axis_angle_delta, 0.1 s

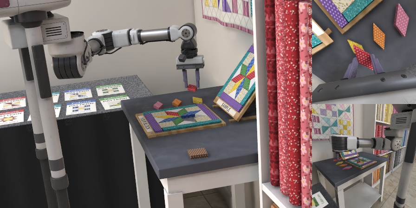R 759 95 72, 0 0 -100, -84 54 0, 38. Base. Camera -121 -1822 619, 33 90 -28, 92 -37 -9

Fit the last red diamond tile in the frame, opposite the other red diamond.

position: -2.8 -5.1 -0.1; rotation: -0.09 0.07 0.99 4.5; gripper: 3.4
base: 0.0 0.0 0.0
